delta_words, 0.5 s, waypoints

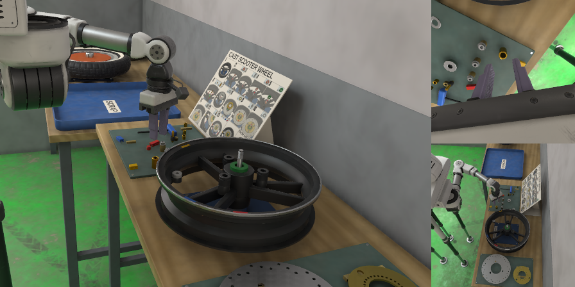R -120 430 1033, 0 100 0, -47 0 -88, 32. Base. Camera 541, 3 40 92, 100 -8 0

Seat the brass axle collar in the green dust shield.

R left 6 down 78 away 6 tipaway 0
